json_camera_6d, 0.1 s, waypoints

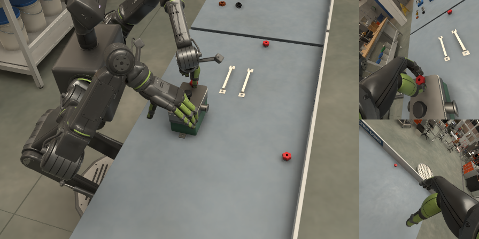R -21 -7 1038, 6 69 72, 98 7 -16, 96, tips 15 -12 123, 21 106 124, 4 106 125, -13 107 122, -28 104 102. L 56 -141 1462, 8 68 73, 0 73 -68, 26, tips 16 -28 124, 24 -67 126, 6 -72 125, -10 -40 66, -21 -39 60. Base. Camera 1092, -7 -69 -72
{"right": {"position": [-0.021, -0.007, 1.038], "rotation": [0.161, -0.717, 0.678, 0.985, 0.072, -0.158], "gripper": 0.096, "thumb": [0.015, -0.012, 0.123], "index": [0.021, 0.106, 0.124], "middle": [0.004, 0.106, 0.125], "ring": [-0.013, 0.107, 0.122], "little": [-0.028, 0.104, 0.102]}, "left": {"position": [0.056, -0.141, 1.462], "rotation": [0.997, -0.055, -0.058, 0.000, 0.729, -0.685], "gripper": 0.026, "thumb": [0.016, -0.028, 0.124], "index": [0.024, -0.067, 0.126], "middle": [0.006, -0.072, 0.125], "ring": [-0.010, -0.040, 0.066], "little": [-0.021, -0.039, 0.060]}, "base": [0.000, 0.000, 0.000]}

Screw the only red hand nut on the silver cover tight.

{"right": {"position": [-0.020, -0.008, 1.038], "rotation": [0.160, -0.716, 0.680, 0.985, 0.071, -0.158], "gripper": 0.096, "thumb": [0.015, -0.012, 0.123], "index": [0.021, 0.106, 0.124], "middle": [0.004, 0.106, 0.125], "ring": [-0.013, 0.107, 0.122], "little": [-0.028, 0.104, 0.102]}, "left": {"position": [0.056, -0.141, 1.463], "rotation": [0.924, 0.223, -0.309, -0.373, 0.697, -0.612], "gripper": 0.006, "thumb": [0.018, -0.055, 0.114], "index": [0.022, -0.049, 0.121], "middle": [0.006, -0.058, 0.121], "ring": [-0.010, -0.040, 0.063], "little": [-0.021, -0.039, 0.058]}, "base": [0.000, 0.000, 0.000]}
